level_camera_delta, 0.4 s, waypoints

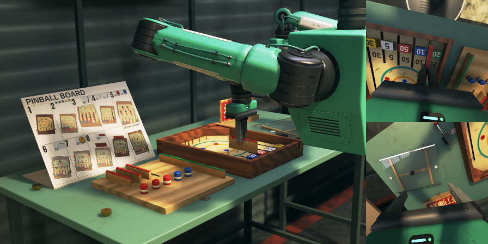R 402 270 2030, 0 100 0, -86 0 -51, 110. L 181 436 1572, 0 100 0, -68 0 -73, 7. Base. Camera 519, -1 23 97, 100 2 0

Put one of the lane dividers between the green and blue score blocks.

R500500500500500500500 L501534500500500501493 B500500500
